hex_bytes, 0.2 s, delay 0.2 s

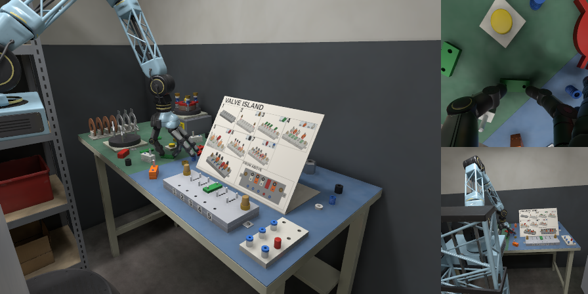R -226 414 1067, 1 100 0, 98 -1 -21, 33, tips 0 -26 176, 30 119 162, 0 31 177, -30 120 161. Base. Camera 443, 0 35 94, 100 0 0

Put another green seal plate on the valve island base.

79386A68F8017FF8FAE168008008008007C38208008008008007BD824800800800
